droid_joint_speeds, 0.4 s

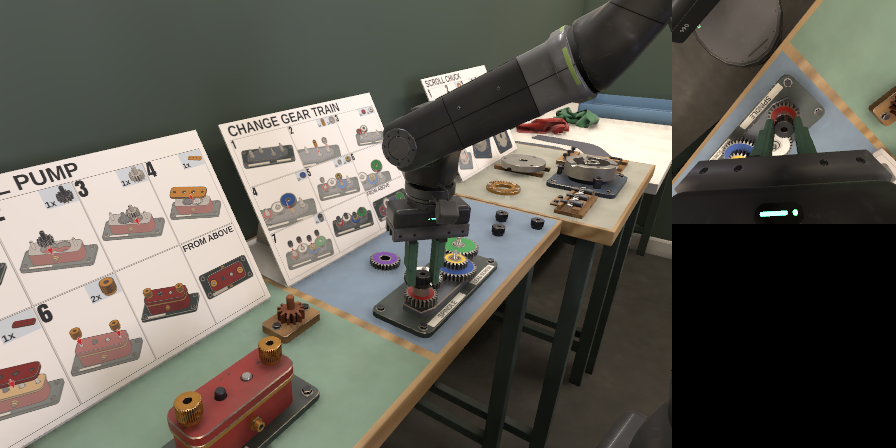R joints -14 19 102 0 59 45, 441 25 70, 1 0 -100, 53 85 0, 26. Torso joints 377. Camera 57 524 442, 69 -59 -42, -65 -76 -1

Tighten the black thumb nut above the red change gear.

[0.00, 0.00, 0.00, 0.01, 0.01, 1.96, 1.00, 0.000]
